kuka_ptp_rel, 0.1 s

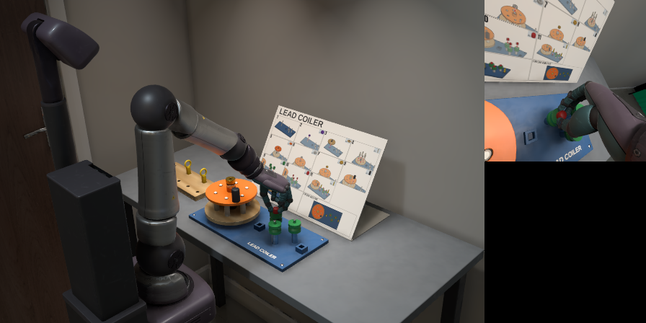R joints -6 5 9 121 -49 42 89, 464 21 895, 1 0 -100, 77 -64 0, 10, tips 15 34 125, 24 59 126, 6 59 126, -10 43 56, -22 42 51. Torso joints 543. Base. Camera -529 -981 1733, 59 68 -44, 74 -67 -5

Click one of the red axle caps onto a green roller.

GRIP(0.0)
SET_thumb({thumb_x 0.3, thumb_y -5.5, thumb_z 1.0})
SET_index({index_x 1.0, index_y 2.1, index_z 0.5})
SET_middle({middle_x 0.3, middle_y 3.1, middle_z 1.0})
